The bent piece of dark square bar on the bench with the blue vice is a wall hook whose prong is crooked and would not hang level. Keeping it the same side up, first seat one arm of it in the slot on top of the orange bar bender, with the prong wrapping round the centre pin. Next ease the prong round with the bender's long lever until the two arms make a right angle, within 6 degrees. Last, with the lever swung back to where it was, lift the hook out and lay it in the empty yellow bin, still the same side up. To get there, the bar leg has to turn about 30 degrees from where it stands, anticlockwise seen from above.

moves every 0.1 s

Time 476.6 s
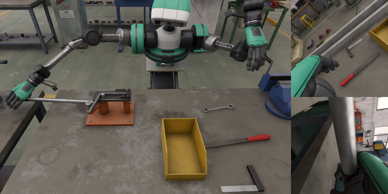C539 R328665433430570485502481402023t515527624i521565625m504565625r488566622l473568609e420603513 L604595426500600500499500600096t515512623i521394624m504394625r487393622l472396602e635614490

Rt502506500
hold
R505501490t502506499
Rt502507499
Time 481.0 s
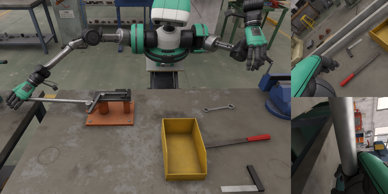C539 R329665432431571485502481402021t514529624i521565625m504565625r488566622l473568609e420603512 L604595426500600500499500600096t515512623i521394624m504394625r487393622l472396602e635614490

R506501487
hold
hold
hold
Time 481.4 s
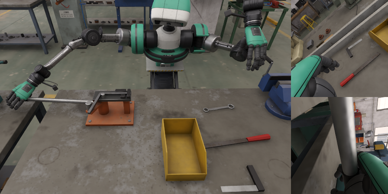C539 R329665432431571485502481402022t514528624i521565625m504565625r488566622l473568609e420603512 L604595426500600500499500600096t515512623i521394624m504394625r487393622l472396602e635614490

hold
Rt503507499
hold
R506501487
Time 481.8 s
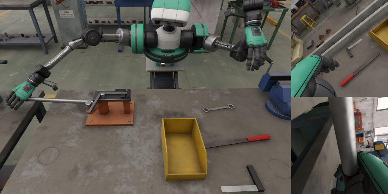C539 R329665432431571485502481402021t514529624i521565625m504565625r488566622l473568609e420603512 L604595426500600500499500600096t515512623i521394624m504394625r487393622l472396602e635614490

Rt503506500
hold
hold
R506500486
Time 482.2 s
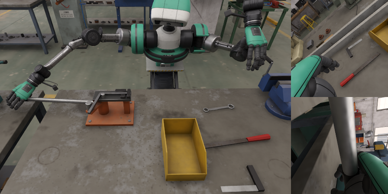C539 R329665432431571485502481402021t514529625i521565625m504565625r488566622l473568609e420603512 L604595426500600500499500600096t515512623i521394624m504394625r487393622l472396602e635614490

hold
Rt503507499
R507501486
hold
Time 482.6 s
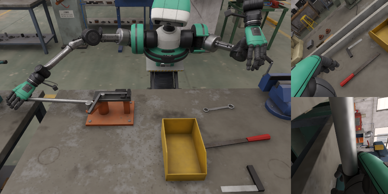C539 R329665432431571484502480402021t514529624i521565625m504565625r488566622l473568609e420603513 L604594426500600500499500600096t515512623i521394624m504394625r487393622l472396602e635614490

hold
R507501487503504502500
R507501485
hold
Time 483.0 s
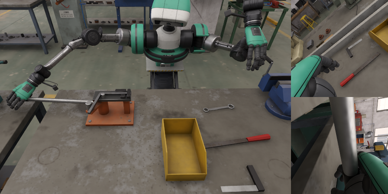C539 R329665432431571484503481402020t514529624i521565625m504565625r488566622l473568609e420603512 L604594426500600500499500600096t515512623i521394624m504394625r487393622l472396602e635614490

R506500486
R507500486
hold
R507501485
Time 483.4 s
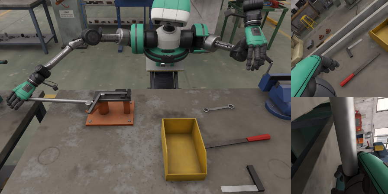C539 R329665432431571484503480402020t514529624i521565625m504565625r488566622l473568609e419603513 L604594426500600500499500600096t515512623i521394624m504394625r487393622l472396602e635614490

Rt503506500
hold
hold
Rt503507499
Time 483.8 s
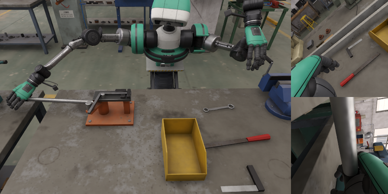C539 R329665432431570483503480402022t514528625i521565625m504565625r488566622l473568609e419603513 L604594426500600500499500600096t515512623i521394624m504394625r487393622l472396602e635614490

hold
R508501485
Rt503507499
hold
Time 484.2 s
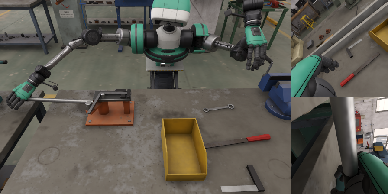C539 R329665432431570483504480402021t514528624i521565625m504565625r488566622l473568609e419603513 L604594426500600500499500600096t515512623i521394624m504394625r487393622l472396602e635614490

hold
hold
R508501485503505502500
hold
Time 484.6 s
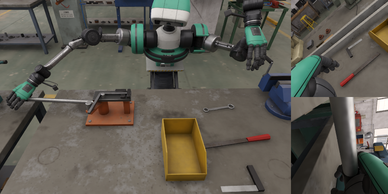C539 R330665432431571483504480402021t514529624i521565625m504565625r488566622l473568609e419603513 L604594426500600500499500600096t515512623i521394624m504394625r487393622l472396602e635614490

hold
hold
hold
hold
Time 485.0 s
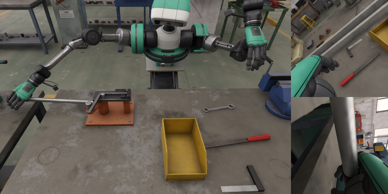C539 R330665432431571483504480402021t514529624i521565625m504565625r488566622l473568609e419603513 L604594426500600500499500600096t515512623i521394624m504394625r487393622l472396602e635614490

hold
Rt503506500
hold
Rt503507500
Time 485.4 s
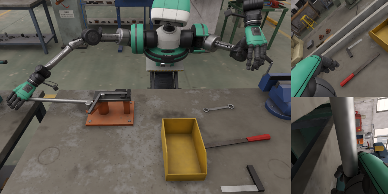C539 R330665432431571483504480402022t514528625i521565625m504565625r488566622l473568609e419603513 L604594426500600500499500600096t515512623i521394624m504394625r487393622l472396602e635614490

hold
R507500484
hold
Rt503508499
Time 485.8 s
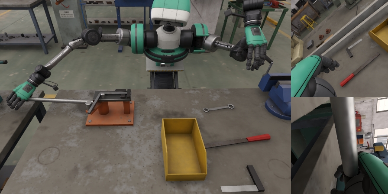C539 R330665432431571483504480402022t514528625i521565625m504565625r488566622l473568609e419603513 L604594426500600500499500600096t515512623i521394624m504394625r487393622l472396602e635614490

hold
hold
Rt503508499
hold
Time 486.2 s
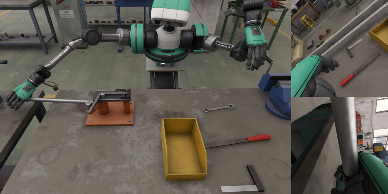C539 R330665432431570483504480402021t514529625i521565625m504565625r488566622l473568609e419604513 L604594426500600500499500600096t515512623i521394624m504394625r487393622l472396602e635614490

hold
hold
hold
hold
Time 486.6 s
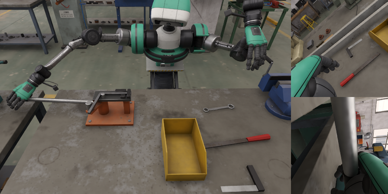C539 R330665432431570483504480402021t514529625i521565625m504565625r488566622l473568609e419604514 L604594426500600500499500600096t515512623i521394624m504394625r487393622l472396602e635614490

hold
hold
hold
Rt503507499
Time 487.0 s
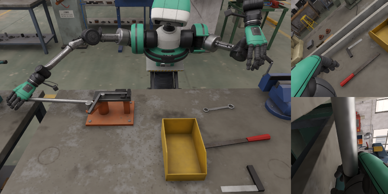C539 R330665432431570482504480402021t515529625i521565625m504565625r488566622l473568609e419604514 L604594427500600500499500600096t515512623i521394624m504394625r487393622l472396602e635614490

hold
hold
hold
hold
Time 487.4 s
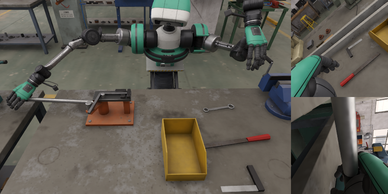C539 R330665432430570482504479402021t515529624i521565625m504565625r488566622l473568609e419604514 L604594427500600500499500600096t515512623i521394624m504394625r487393622l472396602e635614490

hold
hold
R508501484
hold
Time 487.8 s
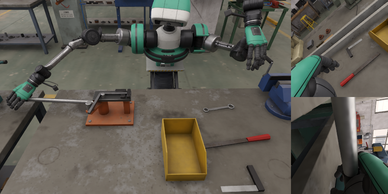C539 R330665432430569482504479402021t515529624i521565625m504565625r488566622l473568609e419604514 L604594427500600499499501600096t515512623i521394624m504394625r487393622l472396602e635614490

Rt502507499
hold
hold
hold
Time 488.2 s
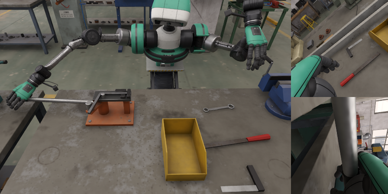C539 R330665431430569482505479402021t516528624i521565625m504565625r488566622l473568609e418604514 L604594427500600499499501600096t515512623i521394624m504394625r487393622l472396602e635614490

hold
hold
hold
Rt501508499
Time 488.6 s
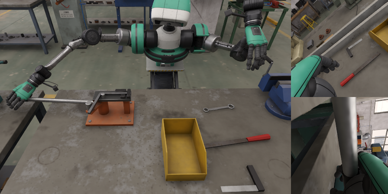C539 R329665431429568482505479402022t516528624i521565625m504565625r488566622l473568609e418605515 L604594427500600499499501600096t515512623i521394624m504394625r487393622l472396602e635614490

hold
hold
Rt500509499
hold
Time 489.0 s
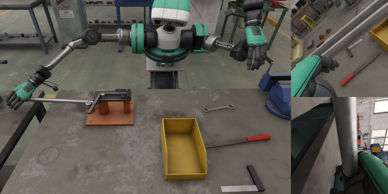C539 R329664431429568482505479402022t516528624i521565625m504565625r488566622l473568609e418605515 L605594427500600499499501600096t515512623i521394624m504394625r487393622l472396602e635614490

hold
Rt499509499
hold
Rt499510499
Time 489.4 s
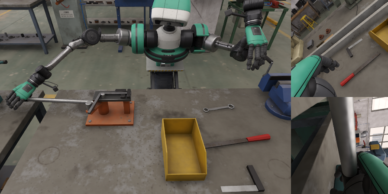C539 R329664431430569481502475403022t516528624i521565625m504565625r488566622l473568609e417606516 L605594427500600499499501600096t515512623i521394624m504394625r487393622l472396602e635614490

R499504495501500500500
hold
hold
Rt499506499
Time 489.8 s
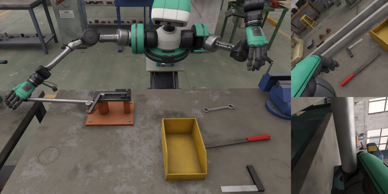C539 R328664431431568477505473404019t514531624i521565625m504565625r488566622l473568609e416607518 L605594426500600500498500600096t515512623i521394624m504394625r487393622l472396602e635614490

R504504493t501505499 L500502496
R503504494505504500500r500499500 L499502496
R503503493507504501500 L499501497
R503501492508505502500t503502500
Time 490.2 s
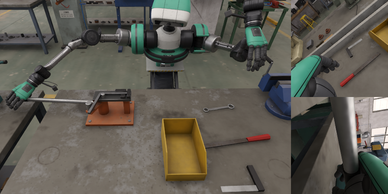C539 R328665432431570482503478403017t513533624i521565625m504565625r488565622l473568609e418604514 L604595426500600500499500600096t515512623i521394624m504394625r487393622l472396602e635614490

Rt503501500
R503500490t504500500
Rt503501500
Rt503501500
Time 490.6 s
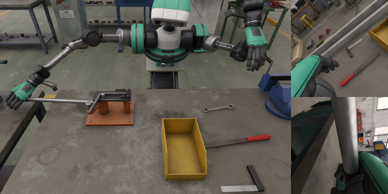C539 R328665432430570485502481402020t515530624i521565625m504565625r488565622l473568609e420604512 L604595426500600500499500600096t515512623i521394624m504394625r487393622l472396602e635614490

hold
hold
R504501491t501503500
hold
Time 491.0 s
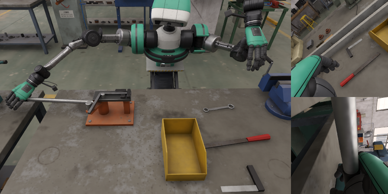C539 R328665432430570484502480402022t516528624i521565625m504565625r488565622l473568609e419604512 L604595426500600500499500600096t515512623i521394624m504394625r487393622l472396602e635614490

hold
Rt500504500
R504501491503503500500
Rt500505500
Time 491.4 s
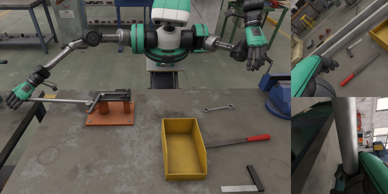C539 R328665432430570484503481402023t515527625i521565625m504565625r488565622l473568609e419604512 L604595426500600500499500600096t515512623i521394624m504394625r487393622l472396602e635614490

hold
R505501491t501506499
Rt501507499
hold
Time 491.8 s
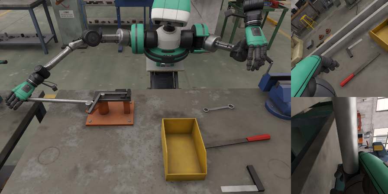C539 R328665432430569484503480402022t515528625i521565625m504565625r488565622l473568609e419605513 L604595426500600500499500600096t515512623i521394624m504394625r487393622l472396602e635614490

Rt500506499
R505501490
hold
hold
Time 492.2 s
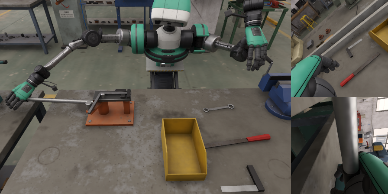C539 R328665432430569484503480402021t515529624i521565625m504565625r488565622l473568609e419605513 L604595426500600500499500600096t515512623i521394624m504394625r487393622l472396602e635614490

hold
hold
hold
hold
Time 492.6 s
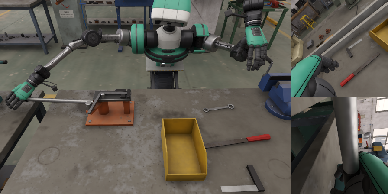C539 R328665432429569483503480402021t515529624i521565625m504565625r488565622l473568609e419605513 L604595426500600500499500600096t515512623i521394624m504394625r487393622l472396602e635614490

R506502490
hold
hold
hold
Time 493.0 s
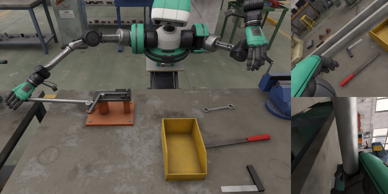C539 R328665432430569483503480402021t515529624i521565625m504565625r488565622l473568609e419605513 L604595426500600500499500600096t515512623i521394624m504394625r487393622l472396602e635614490

hold
hold
hold
R506501490
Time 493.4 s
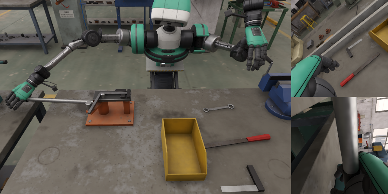C539 R328665432430569483504480402021t515529624i521565625m504565625r488565622l473568609e419605513 L604595426500600500499500600096t515512623i521394624m504394625r487393622l472396602e635614490

hold
R506501489 L500502496
hold
hold
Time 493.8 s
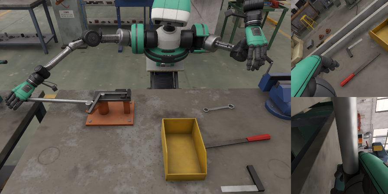C539 R328665432430569483504480402021t515529624i521565625m504565625r488565622l473568609e419605513 L604595426500600500499500600096t515512623i521394624m504394625r487393622l472396602e635614490

Rt500506500
hold
hold
Rt501508499
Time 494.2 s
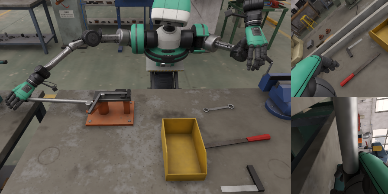C539 R328665432429569483504480402022t515527625i521565625m504565625r488565622l473568609e419605513 L605595426500600500499500600096t515512623i521394624m504394625r487393622l472396602e635614490

R507502489
hold
hold
Rt500508499
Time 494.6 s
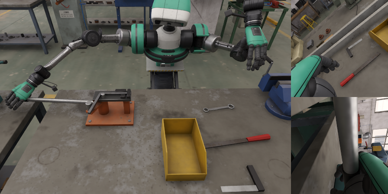C539 R328665432429569483504480402022t515528625i521565625m504565625r488565622l473568609e419605513 L604595426500600500499500600096t515512623i521394624m504394625r487393622l472396602e635614490

hold
hold
hold
hold
